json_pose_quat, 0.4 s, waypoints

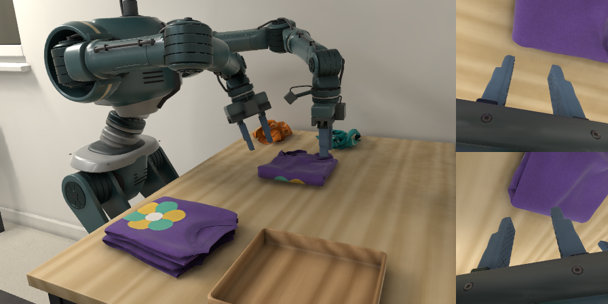R 377 43 899, 36 0 -93, 69 67 27, 43. L 548 57 896, 3 4 -100, -5 100 4, 40. Base. Camera 760 -880 1203, -44 84 -31, 89 45 -4
{"right": {"position": [0.377, 0.043, 0.899], "rotation": [0.166, 0.401, 0.898, 0.075], "gripper": 0.043}, "left": {"position": [0.548, 0.057, 0.896], "rotation": [0.016, -0.026, 0.999, 0.022], "gripper": 0.040}, "base": [0.000, 0.000, 0.000]}

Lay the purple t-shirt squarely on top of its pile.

{"right": {"position": [0.374, 0.041, 0.895], "rotation": [0.148, 0.560, 0.808, 0.102]}, "left": {"position": [0.549, 0.054, 0.892], "rotation": [-0.032, -0.034, 0.999, 0.026]}}
